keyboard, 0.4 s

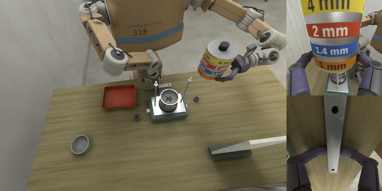R 57 774 509, 21 98 3, -11 0 99, 27, tips 0 -24 129, 0 20 130. L 260 423 360, -98 0 -22, -22 0 98, 91, tips 0 56 146, 0 -52 147. Base. Camera 774, -5 87 50, 100 6 0

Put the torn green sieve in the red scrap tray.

R> d1 r43 s1 e2 z69 thumb 0 -34 16 index 0 38 17 L> x15
